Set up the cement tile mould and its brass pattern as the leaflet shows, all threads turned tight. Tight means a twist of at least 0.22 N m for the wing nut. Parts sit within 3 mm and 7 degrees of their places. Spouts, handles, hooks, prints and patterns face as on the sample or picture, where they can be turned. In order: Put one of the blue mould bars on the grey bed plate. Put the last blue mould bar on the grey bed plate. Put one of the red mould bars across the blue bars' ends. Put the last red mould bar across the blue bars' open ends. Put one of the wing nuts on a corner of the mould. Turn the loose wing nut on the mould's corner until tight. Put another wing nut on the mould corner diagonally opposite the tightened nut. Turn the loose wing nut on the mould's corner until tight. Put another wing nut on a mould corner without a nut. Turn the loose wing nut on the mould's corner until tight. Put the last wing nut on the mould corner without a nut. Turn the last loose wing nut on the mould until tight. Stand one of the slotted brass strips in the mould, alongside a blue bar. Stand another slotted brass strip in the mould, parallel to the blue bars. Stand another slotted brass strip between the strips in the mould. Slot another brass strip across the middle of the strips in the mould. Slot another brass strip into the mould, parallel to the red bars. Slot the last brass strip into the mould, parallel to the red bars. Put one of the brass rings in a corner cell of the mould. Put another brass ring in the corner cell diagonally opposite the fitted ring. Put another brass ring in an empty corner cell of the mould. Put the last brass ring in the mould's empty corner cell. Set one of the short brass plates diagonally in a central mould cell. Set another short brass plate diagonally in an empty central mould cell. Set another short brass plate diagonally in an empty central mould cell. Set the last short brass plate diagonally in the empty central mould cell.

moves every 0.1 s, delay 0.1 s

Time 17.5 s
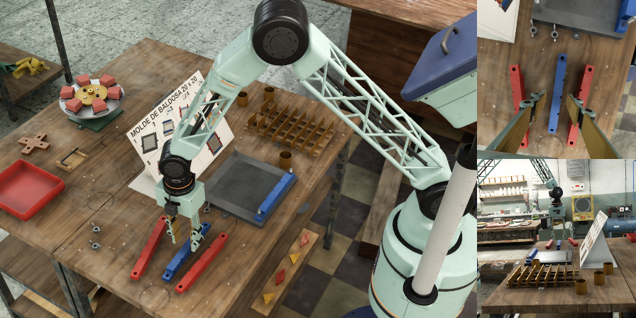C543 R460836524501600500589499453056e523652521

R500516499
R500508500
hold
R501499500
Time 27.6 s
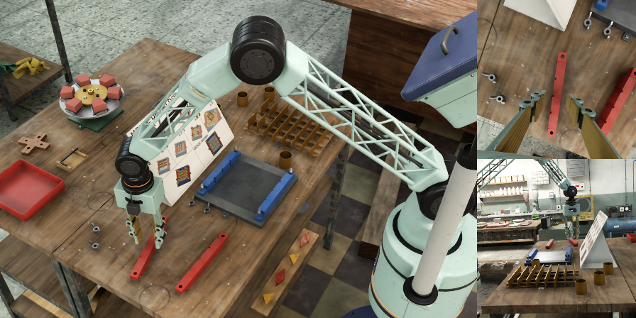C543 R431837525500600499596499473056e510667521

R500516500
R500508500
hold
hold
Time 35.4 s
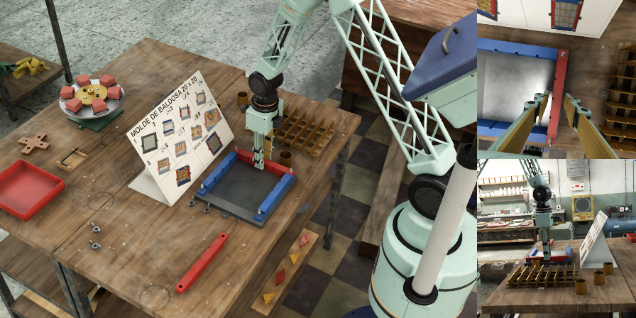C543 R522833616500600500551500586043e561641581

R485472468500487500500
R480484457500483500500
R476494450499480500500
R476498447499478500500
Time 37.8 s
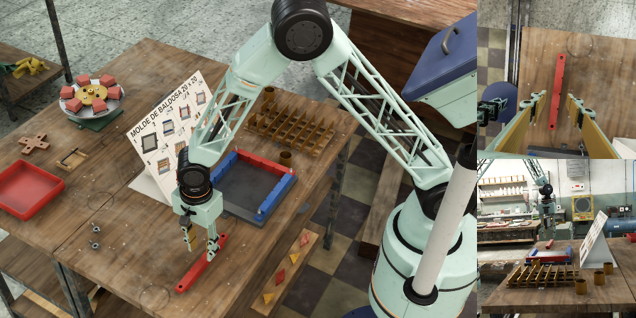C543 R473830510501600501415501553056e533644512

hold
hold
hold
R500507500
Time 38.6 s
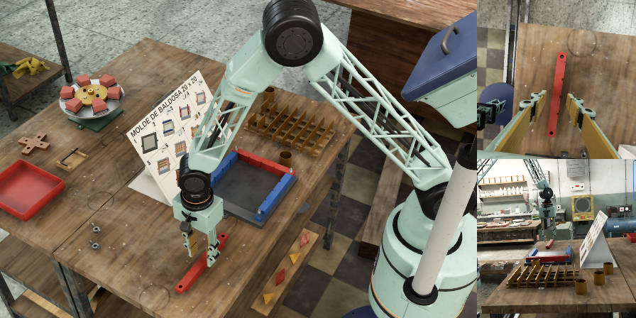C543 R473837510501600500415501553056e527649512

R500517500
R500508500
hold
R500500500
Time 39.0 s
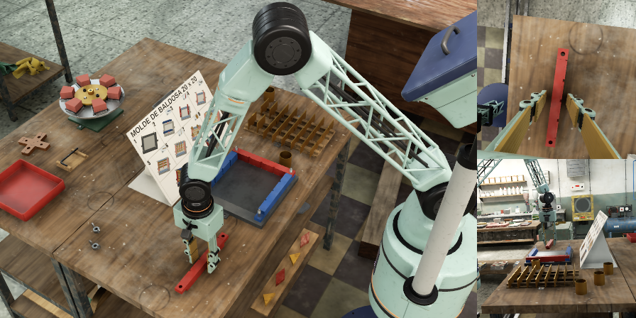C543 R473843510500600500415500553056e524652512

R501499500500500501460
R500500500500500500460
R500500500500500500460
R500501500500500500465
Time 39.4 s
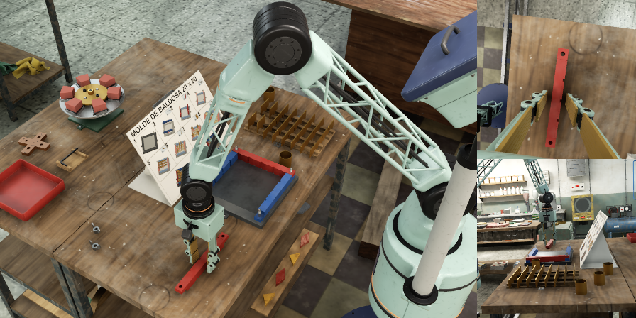C543 R473843510500600500415500553039e524652512

R500500500
hold
hold
hold
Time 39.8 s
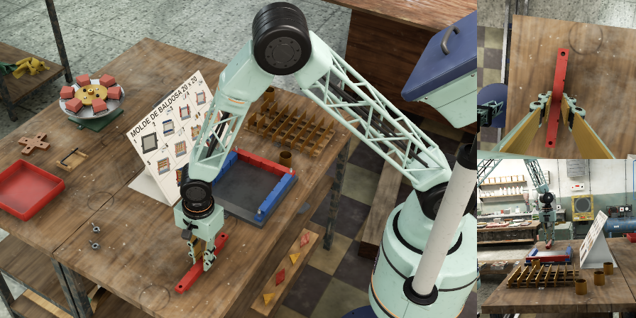C543 R473843510500600500415500553025e524652512

R500490501
R501478502500501500500
R503462508500506500500
R505449516500512500500
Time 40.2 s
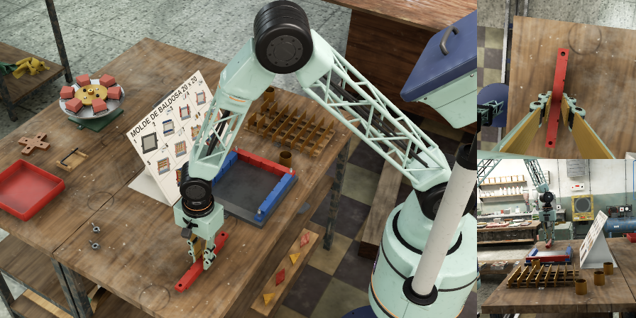C543 R473838511500600500416500554024e529647512

R510452529500521500500
R513462539500530501500
R516479547500535501500
R517487550500537499500
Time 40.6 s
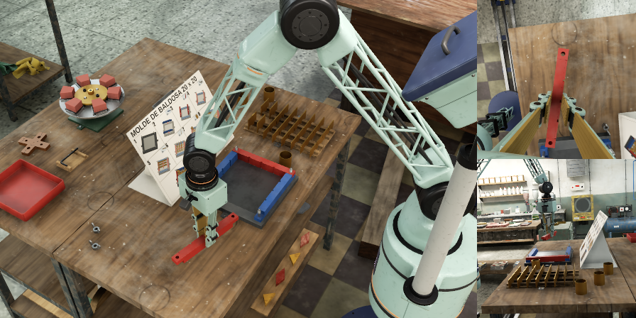C543 R477822524499600500440500580024e542637522

R518494550500537498500
R517496549501537499500
R517496549502537500500
R517496549502537500500
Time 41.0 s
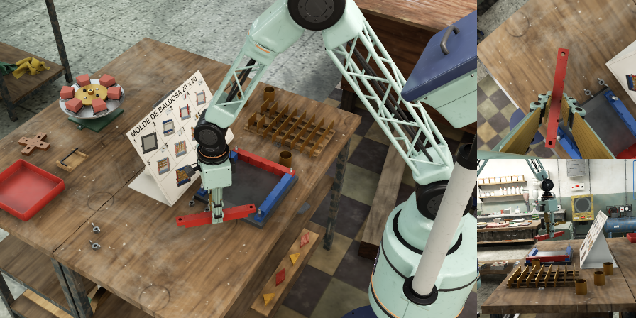C543 R485821544499600498490502599024e546635535

R518497548501536499500
R516498545501533499500
R513501537501527499500
R509505527502520499500
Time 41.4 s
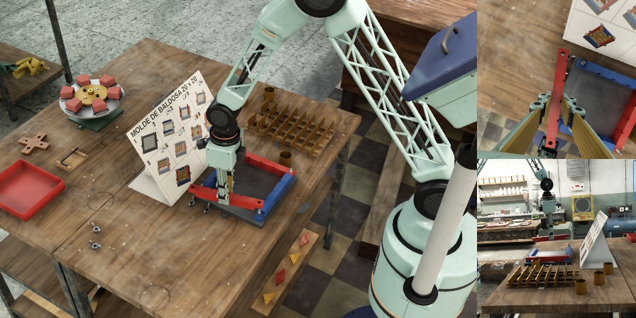C543 R491821563499600499540502592024e549635546

R505510514502511499500
R501511505
R499507500
R500502499
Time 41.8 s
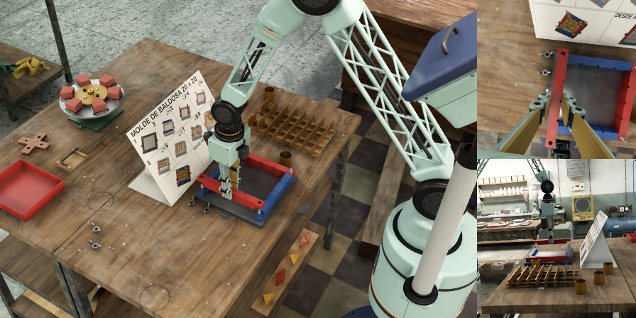C543 R493827569500600500552500585024e545638549

hold
hold
hold
hold
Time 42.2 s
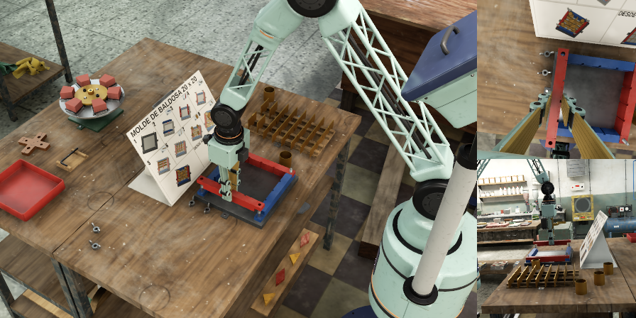C543 R493827568500600500552500585024e545638549

R499499500
R499501500
R499504500
R500504500
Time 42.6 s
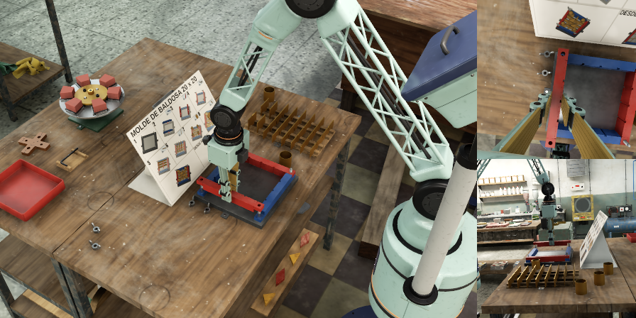C543 R493829568500600500552500586024e544640550

R500505499
R500506498
R499507498
R499508499
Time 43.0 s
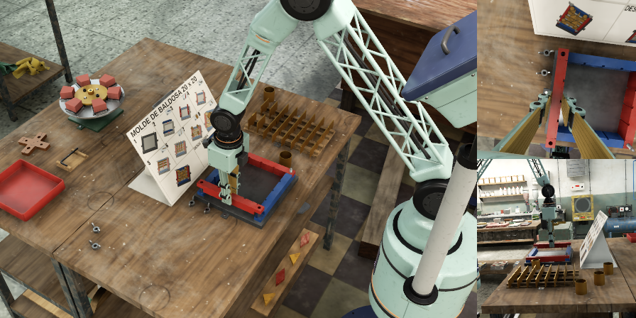C543 R493832569500600501551499586025e542641550

R500508499
R500508499
R500507500
R500505500
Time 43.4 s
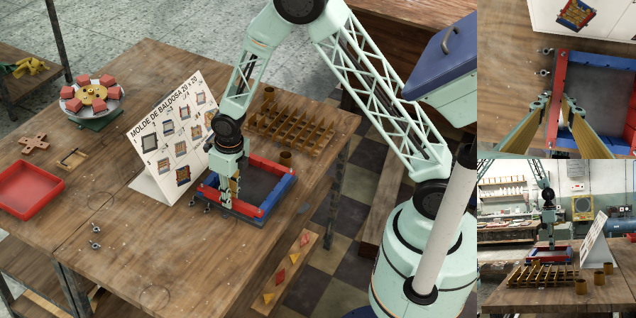C543 R493837569500600500551500586025e538645552

hold
hold
R500496500500500500500
hold
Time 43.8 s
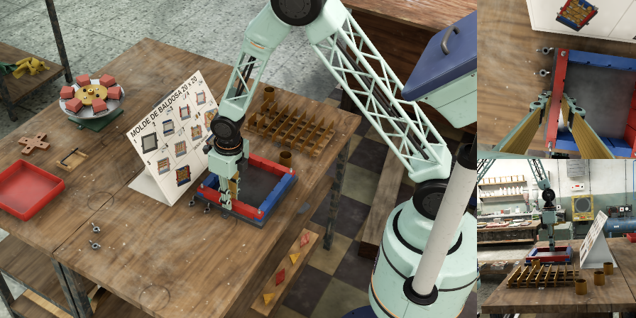C543 R493838569500600501551499586025e537645552

hold
hold
R500500500500500500518
hold
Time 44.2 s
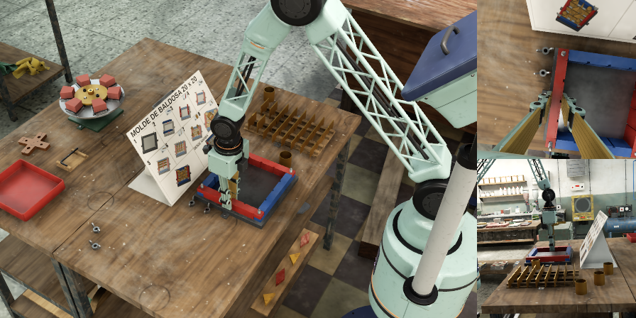C543 R493838569500600501551499586024e537645552

hold
hold
hold
hold
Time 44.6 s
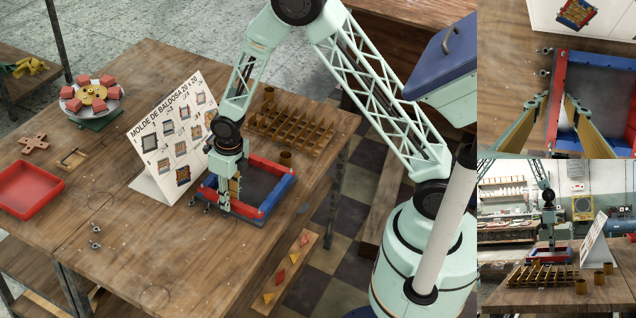C543 R493838569500600501551499586043e537645552

hold
R500494500499500500500
R500485499
R494473497
R485466493500500500503
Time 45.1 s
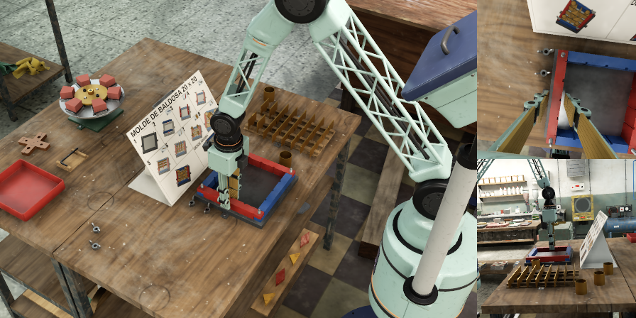C543 R492832568500600500551500586043e541642550

R470470489
R458480484
R448492481
R446498480
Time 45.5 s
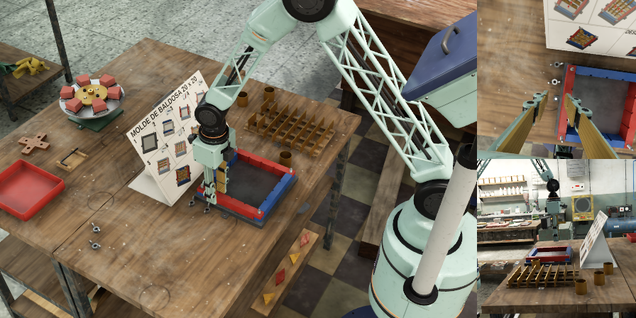C543 R480823563500600500552500586046e543639545

R446501480
R445501480
R446501479499499502500
R445501479
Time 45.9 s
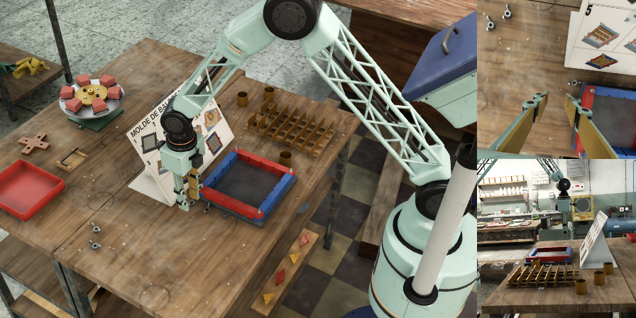C543 R455823554502600500551499586046e529649538

R445502479
R445501479
R446501480
R446501480
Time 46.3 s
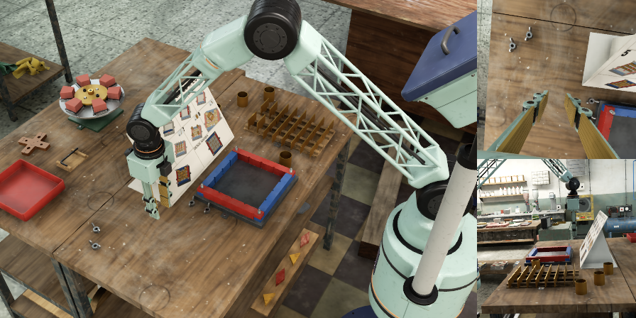C543 R433823545502600500551499586046e518659532

R445501479
R445501479500499502500
R445501480
R446502480
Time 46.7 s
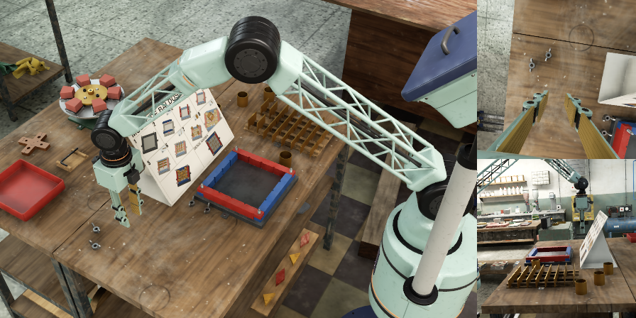C543 R411822537502600500550499587046e507673527

R447503480
R448503481
R458510484
R470520489
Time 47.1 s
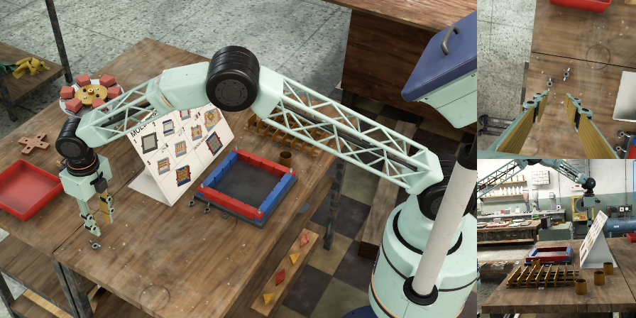C543 R390824529503600500550498586046e496690523

R484524495
R493520498499499503500
R499512500
R501507500
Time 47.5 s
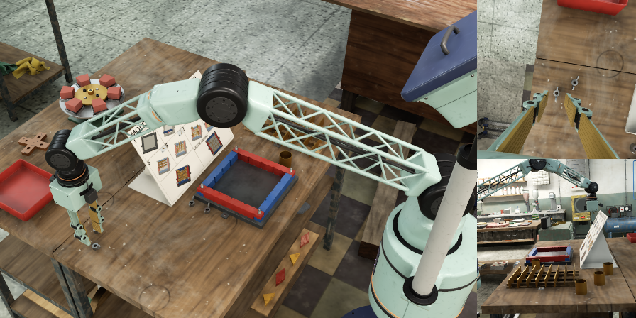C543 R386831528501600500550499587046e492697522

R500504500
hold
hold
R500507500
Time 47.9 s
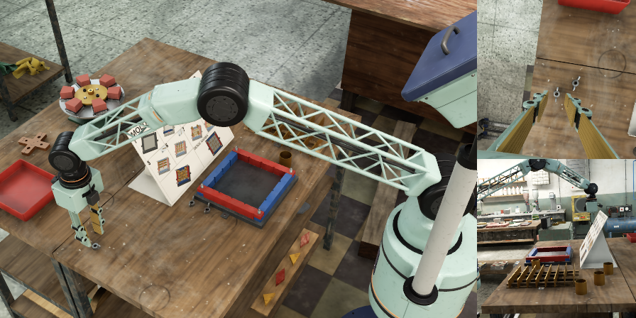C543 R386832527500600500549500587046e492696522

R500515500
R500523500
R500524500
R500520500
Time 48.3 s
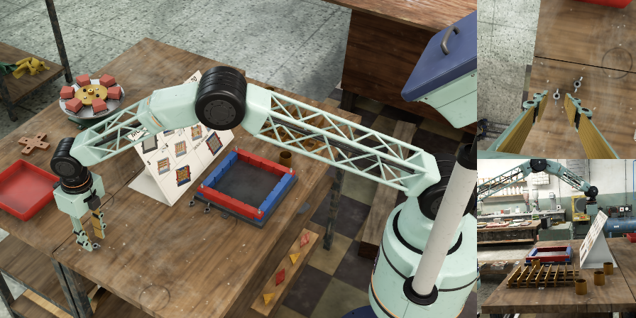C543 R386839527500600499549500587046e491699522

R500516500
R500509500
hold
hold
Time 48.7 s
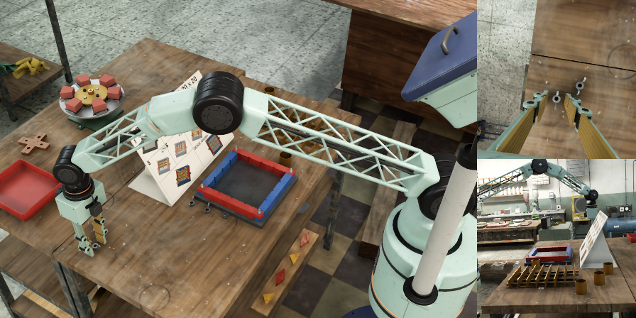C543 R386844527500600500549500587046e489702522

R500500500501500500463
hold
R500500499
hold
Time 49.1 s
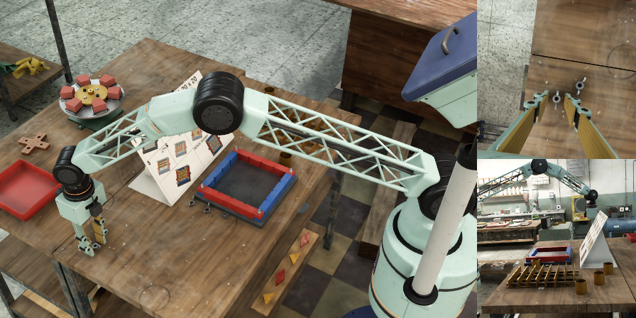C543 R386844527500600500550500587031e489702522

hold
hold
hold
hold
R501490500
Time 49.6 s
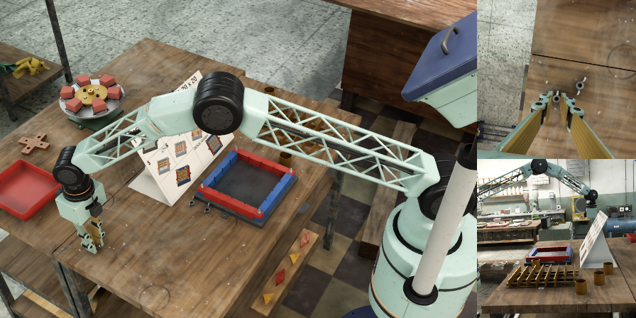C543 R386844527500600500549500587020e489702522

R502478500
R508462502500499500500
R516456504499497500500
R531458506499495499500
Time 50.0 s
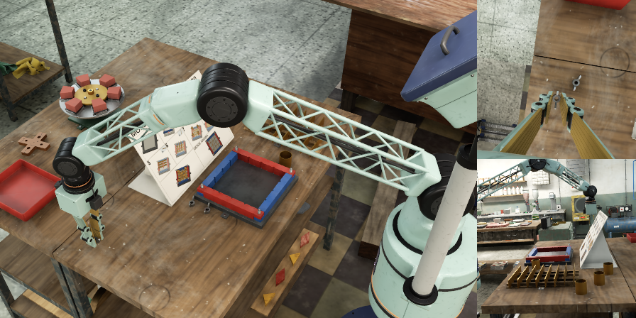C543 R390832528499600500548500588020e495691522

R543466508500493499500
R553480510500492498500
R557489512500491498500
R558498512500490497500
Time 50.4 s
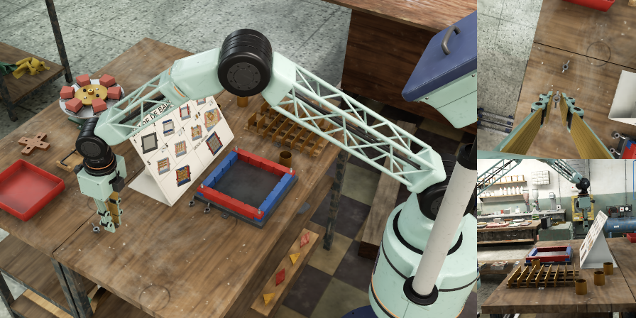C543 R409822532497600500538501593020e508670525

R559500512500490497500
R558500511500490497500
R559500512500490497500
R559500512500491497500
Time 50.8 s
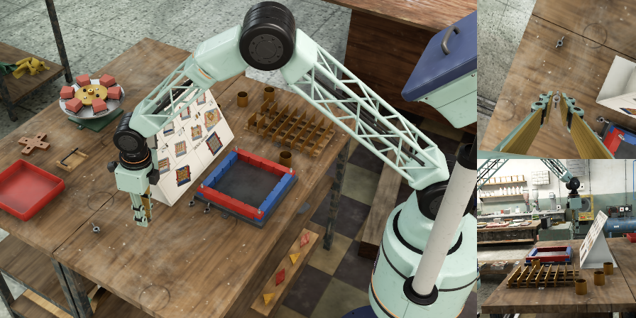C543 R433822537498600500524501597020e520656528

R558500512500491497500
R558500512500490498500
R559501512500490497500
R560500512500490497500
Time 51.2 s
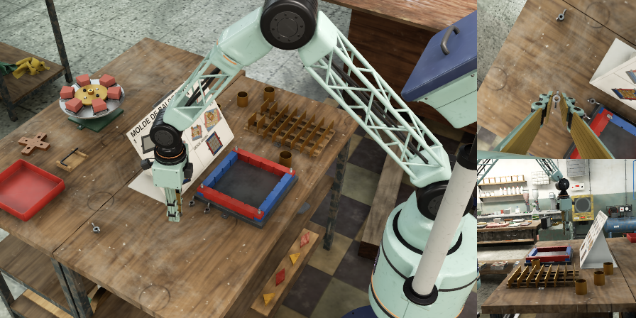C543 R454822541497600500512501599020e529648530

R559500511501490497500
R559500512501490498500
R558500512500491498500
R558500512500491497500
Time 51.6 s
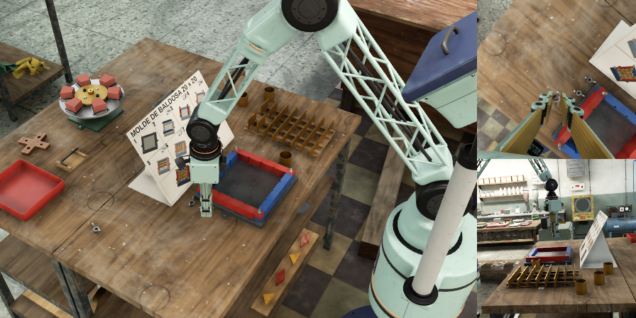C543 R481822547497600500497500600020e544636534

R558501512500490497500
R558501511500490497500
R557501511500491498500
R551501510501492498500
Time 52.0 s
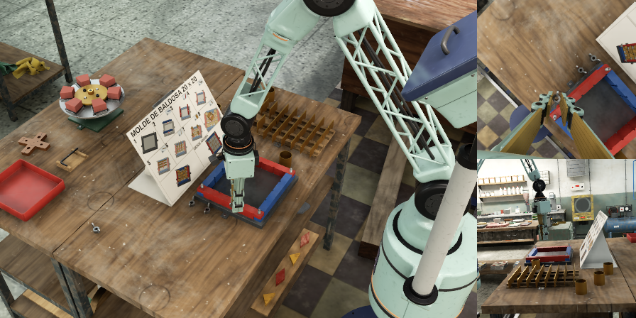C543 R505822551498600499483500598020e554630539

R541503508501493498500
R525508505
R511512503500498497500
R503511501
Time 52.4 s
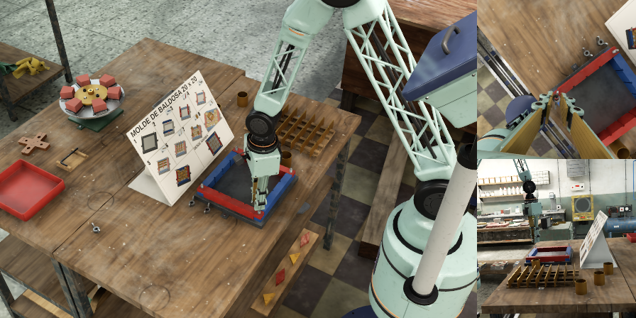C543 R517825554499600500476500597020e557629542

R501506501
hold
R500500500
hold
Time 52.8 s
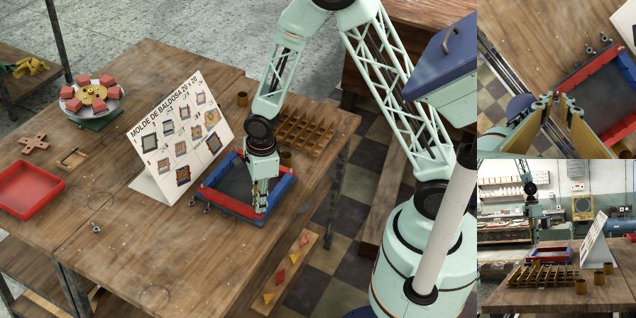C543 R517826554500600500476500597020e555630542

hold
R500503500
R500505500
R500508501
R501508500
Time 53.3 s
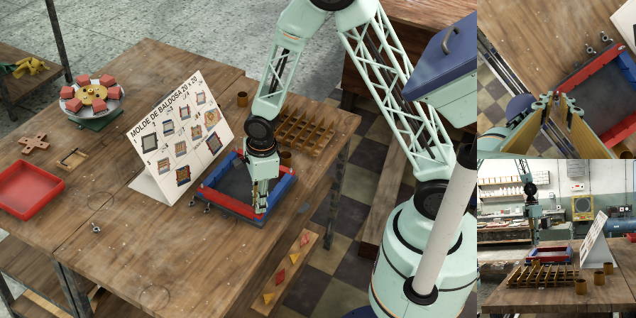C543 R517828554500600500476500597020e553632543

R500508500
R500507500501501501500
R500504500501510501500
R500502500500520500500
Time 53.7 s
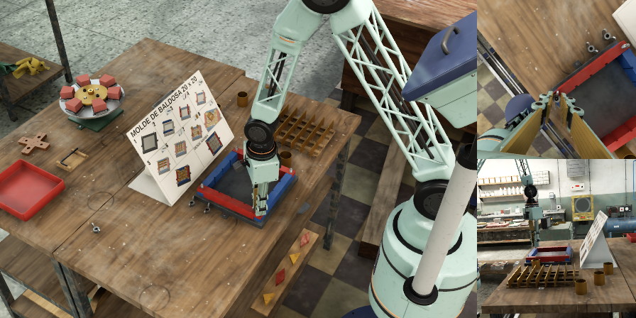C543 R517830554499600501477499597020e551633543

R500501500499531499500
R500501500500538499500
R500501500500541501500
R500501500500541500500
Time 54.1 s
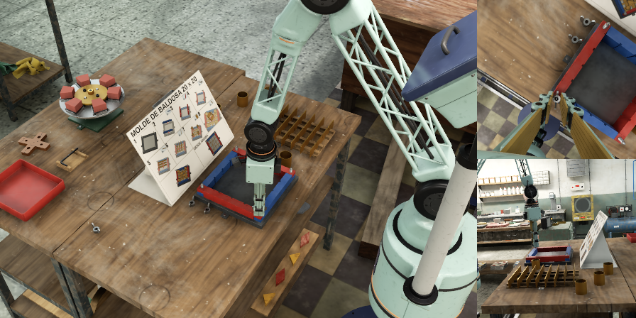C543 R517831554500600500523500597020e551633543

R500501500500542500500
R500501500500542500500
R500501500499542500500
R500501500500542500500
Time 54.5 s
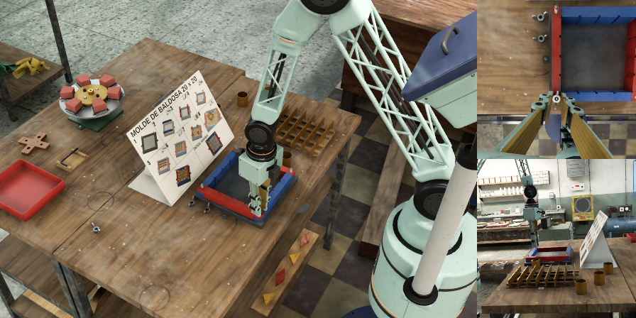C543 R517831554500600500568500573020e551633543

R500501500500541500500
R500501500500541500500
R500501500499541500500
R500501500500542500500
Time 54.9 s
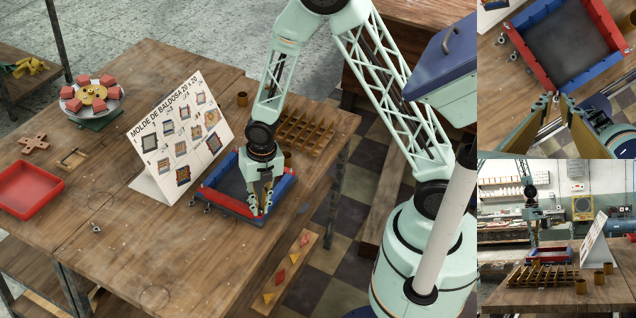C543 R517831554500600500599500515020e551633544

R500501500501542500500
R500501500500540500500
R500501500499535501500
R500501500499528500500
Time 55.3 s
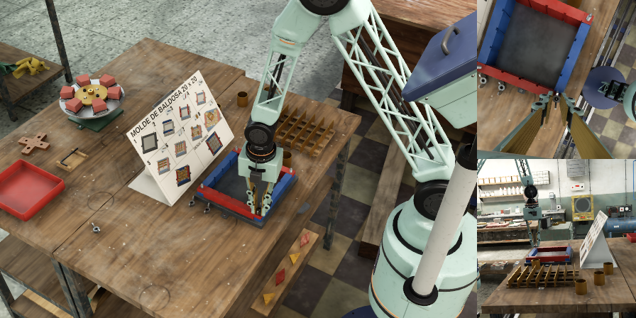C543 R517831554500600500591500458020e551633544

R500501501501516499500
hold
hold
R500500500501500500500
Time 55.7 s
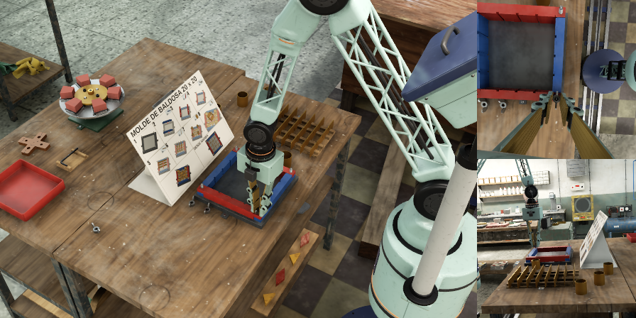C543 R517831554501600500581500441020e550633543

R500500501502500499500
hold
hold
R500500500500500500514
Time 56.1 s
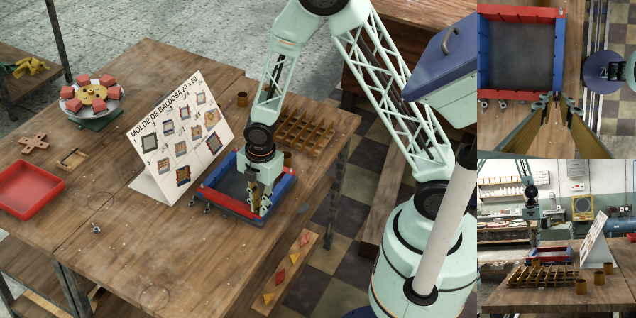C543 R517831554500600500581499442020e551633544

hold
hold
hold
R500499500
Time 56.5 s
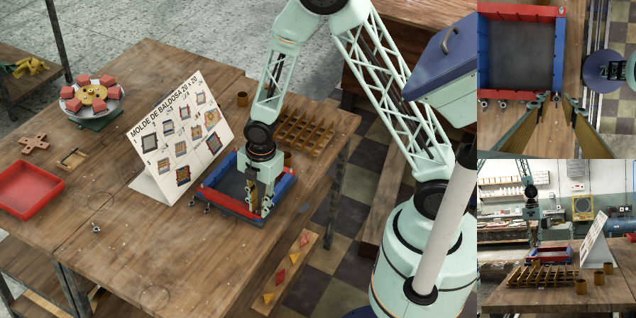C543 R517831554501600500581500442034e550634543

R499492501500500501500
R497482502
R490480507499498500500
R481486512499495500500
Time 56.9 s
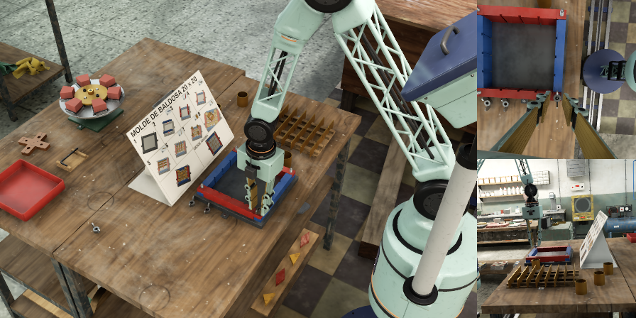C543 R517826555500600501581501442034e555630542

R483495512500495500500
R493498505
hold
R500501500500500500466
